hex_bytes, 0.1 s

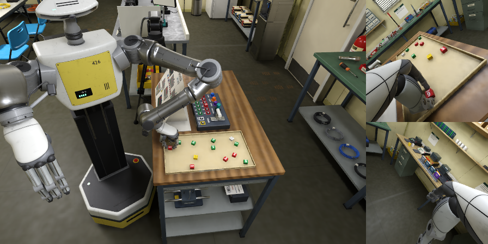R -301 476 311, 0 100 0, 57 0 -82, 104, tips 9 -10 133, 25 112 135, 7 113 135, -11 113 131. L -41 877 739, 0 100 0, -100 0 4, 11, tips 15 -32 134, 17 -71 136, 7 -47 80, -11 -43 71. Base. Camera 899, 2 69 73, 100 -3 0

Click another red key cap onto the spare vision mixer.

8008008008008008000008008008008008008008008008008008008008038027FF800800800F018007EF7F5801814800800800800800800800800800800
